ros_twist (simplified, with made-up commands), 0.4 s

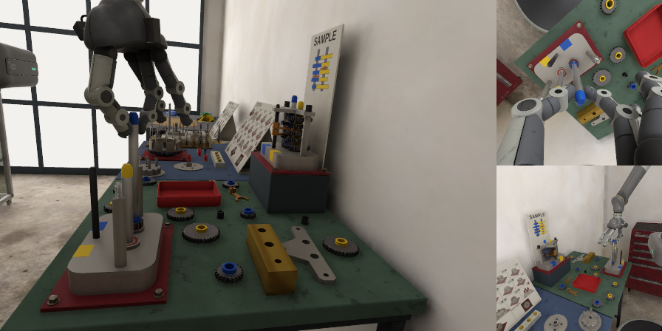R 363 -193 234, 7 5 -100, 75 65 8, 9, tips 0 -17 175, 30 94 176, 0 15 177, -30 99 175. Base. Camera 356 -711 300, 37 89 -25, 93 -37 8

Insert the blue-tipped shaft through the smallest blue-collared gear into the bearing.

twist: {linear: {x: 0.001, y: 0.000, z: -0.012}, angular: {x: 0.00, y: 0.00, z: 0.00}}
gripper: {position: 0.000}
thumb: {thumb_x: 0.000, thumb_y: 0.000, thumb_z: 0.000}
index: {index_x: 0.000, index_y: 0.000, index_z: 0.000}
middle: {middle_x: 0.000, middle_y: 0.000, middle_z: 0.000}
ring: {ring_x: 0.000, ring_y: 0.000, ring_z: 0.000}
cmd_vel: {linear: {x: 0.000, y: 0.000}, angular: {z: 0.000}}
